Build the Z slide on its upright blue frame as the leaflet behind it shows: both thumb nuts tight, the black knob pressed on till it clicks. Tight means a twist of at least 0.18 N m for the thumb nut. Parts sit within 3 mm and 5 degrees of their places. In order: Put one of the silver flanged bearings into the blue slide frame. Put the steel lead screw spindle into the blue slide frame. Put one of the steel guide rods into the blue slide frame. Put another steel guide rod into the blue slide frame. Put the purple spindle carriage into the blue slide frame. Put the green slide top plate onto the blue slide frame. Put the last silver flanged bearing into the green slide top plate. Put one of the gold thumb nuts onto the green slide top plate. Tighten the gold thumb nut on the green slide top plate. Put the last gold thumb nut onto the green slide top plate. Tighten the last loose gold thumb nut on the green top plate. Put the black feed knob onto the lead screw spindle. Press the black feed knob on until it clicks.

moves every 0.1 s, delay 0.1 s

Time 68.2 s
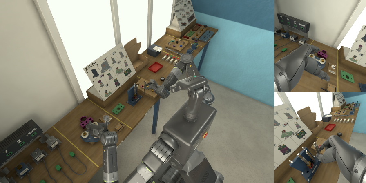C549 R507750475431564533542499591001t516536624i516557626m506545563r490543556l478542551e575701493 L434736389503564576600500496096t515512623i521394624m504394625r487393622l472396602e467751287

R465504474500519500500e423481461
R462510480500519500500e432489459
R463514489500519500500e446496462
R468513498499516500500e461498468
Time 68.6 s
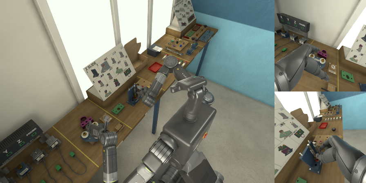C549 R493753467442564550565499576000t516536624i516557626m506545563r490543556l478542551e548696478 L434736389503564577600500496096t515512623i521394624m504394625r487393622l472396602e467751287

R476514505499509500500e476495477
R484510509e488493486
R490508509e494494492
R495505506e497497496
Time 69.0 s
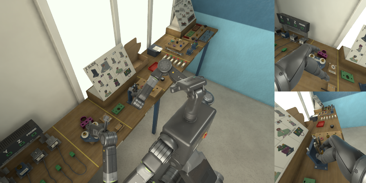C549 R485758470447564555571499570000t516536624i516557626m506545563r490543556l478542551e542694471 L434736389503564577600500496096t515512623i521394624m504394625r487393622l472396602e467751287

hold
R501500501500500500500
hold
hold
